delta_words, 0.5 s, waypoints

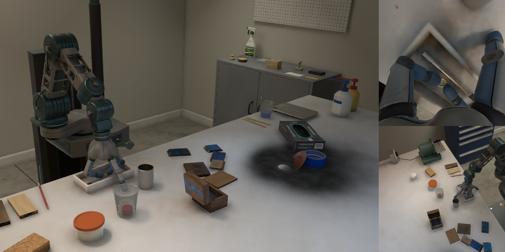R -276 698 1233, 3 100 -3, -72 0 -70, 13, tips 0 -16 127, 119 0 142, 0 16 126, -111 0 148. Camera 1592, 1 36 93, 100 -4 0

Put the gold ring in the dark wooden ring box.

R right 4 up 57 near 1 tipaway 0 close 13t500501499i488500508m500497499r508500506
